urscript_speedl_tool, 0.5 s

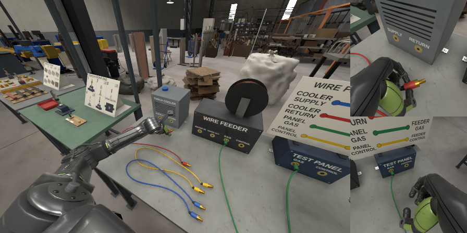R 454 348 110, -28 87 41, 94 16 29, 12, tips 17 27 106, 17 67 108, 6 43 74, -10 40 66, -21 39 60. L -38 530 521, 51 85 12, 43 -13 -89, 3, tips 17 -33 106, 19 -59 109, 6 -44 63, -10 -42 56, -22 -42 51. Base. Camera 598, 0 61 79, 100 0 0

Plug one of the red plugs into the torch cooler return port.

speedl(in_tool([0.000, 0.000, 0.000, 0.00, 0.00, 0.00]), a=5) # right
rq_move(222) # right
set_thumb([0.000, 0.000, 0.000]) # right
set_index([0.000, 0.000, 0.000]) # right
set_middle([0.000, 0.000, 0.000]) # right
set_ring([0.000, 0.000, 0.000]) # right
set_little([0.000, 0.000, 0.000]) # right
speedl(in_tool([-0.006, -0.093, 0.009, 0.28, 0.07, -0.66]), a=5) # left
rq_move(255) # left
set_thumb([0.000, 0.000, 0.000]) # left
set_index([0.000, 0.000, 0.000]) # left
set_middle([0.000, 0.000, 0.000]) # left
set_ring([0.000, 0.000, 0.000]) # left
set_little([0.000, 0.000, 0.000]) # left
set_base([0.000, 0.000, 0.000])
